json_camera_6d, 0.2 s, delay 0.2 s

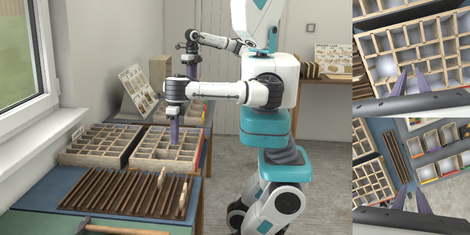R 82 -174 1872, 0 95 31, 61 -25 76, 30. L -7 101 1567, -1 95 32, 23 -31 92, 30. Base. Camera 666, 0 -95 -32
{"right": {"position": [0.082, -0.174, 1.872], "rotation": [-0.796, -0.189, 0.575, 0.605, -0.251, 0.756], "gripper": 0.030}, "left": {"position": [-0.007, 0.101, 1.567], "rotation": [-0.973, -0.080, 0.218, 0.232, -0.305, 0.924], "gripper": 0.030}, "base": [0.000, 0.000, 0.000]}

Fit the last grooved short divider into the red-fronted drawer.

{"right": {"position": [0.082, -0.174, 1.872], "rotation": [-0.796, -0.189, 0.575, 0.605, -0.251, 0.756], "gripper": 0.030}, "left": {"position": [-0.016, 0.110, 1.524], "rotation": [-0.862, -0.162, 0.480, 0.507, -0.272, 0.818], "gripper": 0.030}, "base": [0.000, 0.000, 0.000]}
